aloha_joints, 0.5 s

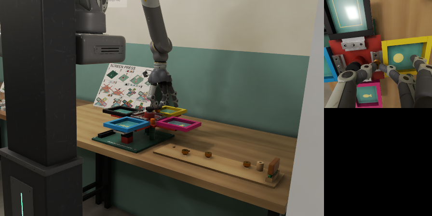R joints -17 56 -7 97 4 32 0, 603 112 937, 0 0 -100, 99 -11 0, 3, tips 0 -15 174, 30 95 176, 0 12 177, -30 95 176. Torso joints 975. Base. Camera -595 -775 1267, 79 57 -22, 59 -80 5
[-0.298, 0.978, -0.121, 1.699, 0.075, 0.555, 0.008, 0.02, 0.000, -0.015, 0.174, 0.030, 0.095, 0.176, 0.000, 0.012, 0.177, -0.030, 0.095, 0.176, 0.975, 0.000, 0.000, 0.000]

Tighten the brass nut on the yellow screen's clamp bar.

[-0.505, 1.027, -0.392, 1.704, 0.509, 0.648, 0.815, 0.00, 0.000, -0.009, 0.172, 0.030, 0.095, 0.176, 0.000, -0.001, 0.171, -0.030, 0.095, 0.176, 0.975, 0.000, 0.000, 0.000]
